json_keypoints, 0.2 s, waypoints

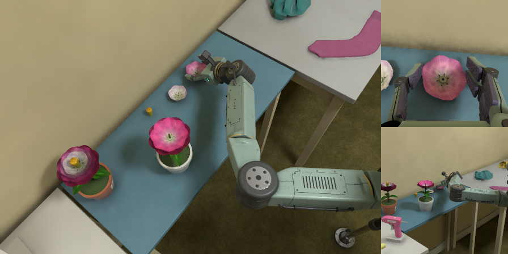R 949 -31 40, 83 -4 -56, 4 -99 13, 77. Base. Camera 411 483 942, 37 -31 -87, -73 -68 -8
{"arm": {"points": [849.3, -26.0, 106.9, 946.8, 17.0, 33.5, 950.7, -78.8, 46.3]}, "base": [0.0, 0.0, 0.000]}

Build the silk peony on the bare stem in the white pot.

{"arm": {"points": [849.3, -26.0, 114.9, 946.8, 16.9, 41.6, 950.6, -78.7, 54.2]}, "base": [-0.1, -0.2, 0.000]}
